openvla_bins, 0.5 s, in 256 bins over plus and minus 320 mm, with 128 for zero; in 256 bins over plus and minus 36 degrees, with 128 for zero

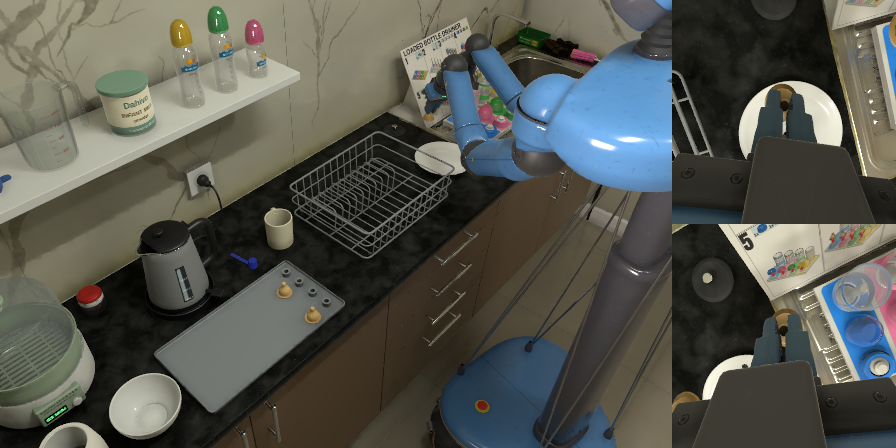R 392 -475 1984, -24 39 89, 86 -34 38, 9. L 314 -383 1881, -16 36 92, 94 -24 26, 9. Base. Camera 1152, -1 -75 -66

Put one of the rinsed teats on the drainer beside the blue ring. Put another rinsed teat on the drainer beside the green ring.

128 128 128 128 128 128 21 128 128 128 128 128 128 18 127 95 85
